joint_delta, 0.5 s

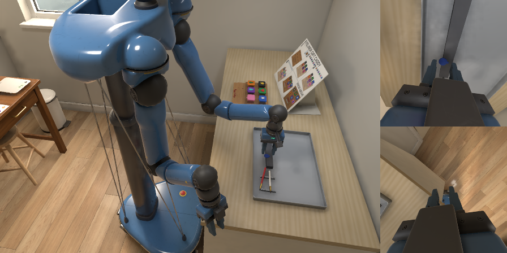R joints 40 -6 136 0 -114 0, 332 -428 960, 22 -18 -96, -64 -77 0, 28. L joints -23 24 87 0 -111 114, 531 21 899, 0 0 -100, 100 1 0, 35. Torso joints 697. Base. Camera 335 -897 1840, -14 73 -67, 99 17 -1

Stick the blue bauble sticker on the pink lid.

L499498489503515502500 B500500500
